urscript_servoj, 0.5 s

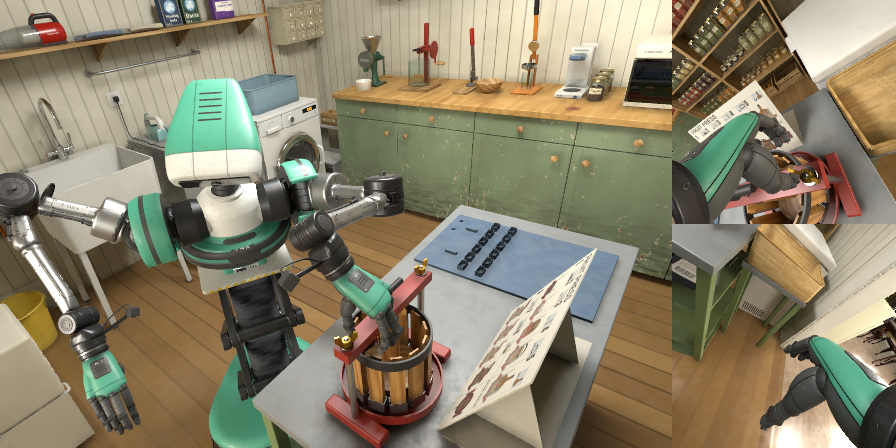R joints 32 127 -52 142 -129 12 -129, 366 -346 33, 0 -1 -100, 97 26 0, 96, tips 15 -12 123, 21 105 125, 4 106 125, -12 107 122, -28 104 102. L joints 118 30 -84 82 62 -103 84, 636 154 259, -1 0 -100, -78 -63 1, 47, tips 13 -12 125, 24 -74 125, 6 -74 125, -10 -41 66, -22 -39 60. Torso joints 155. Base. Camera 1123 -40 808, -82 26 -50, 36 93 -10
servoj([0.5557, 2.2191, -0.9085, 2.4698, -2.2497, 0.2028, -2.2524]) # right
rq_move(0) # right
set_thumb([0.015, -0.012, 0.123]) # right
set_index([0.021, 0.105, 0.125]) # right
set_middle([0.004, 0.106, 0.125]) # right
set_ring([-0.012, 0.107, 0.122]) # right
set_little([-0.028, 0.104, 0.102]) # right
servoj([2.0517, 0.5207, -1.4622, 1.4365, 1.0900, -1.8051, 1.4650]) # left
rq_move(130) # left
set_thumb([0.013, -0.012, 0.125]) # left
set_index([0.024, -0.074, 0.125]) # left
set_middle([0.006, -0.074, 0.125]) # left
set_ring([-0.010, -0.041, 0.066]) # left
set_little([-0.022, -0.039, 0.060]) # left
set_torso([0.155])
set_base([0.000, 0.000, 0.0000])

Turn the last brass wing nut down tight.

servoj([0.5471, 2.2165, -0.9039, 2.4630, -2.2458, 0.1985, -2.2552]) # right
set_ring([-0.013, 0.107, 0.122]) # right
servoj([2.0494, 0.4169, -1.4639, 1.2954, 1.0671, -1.7826, 1.4319]) # left
rq_move(185) # left
set_thumb([0.016, -0.024, 0.124]) # left
set_index([0.024, -0.075, 0.125]) # left
set_little([-0.021, -0.039, 0.059]) # left
set_base([0.000, 0.000, 0.0012])
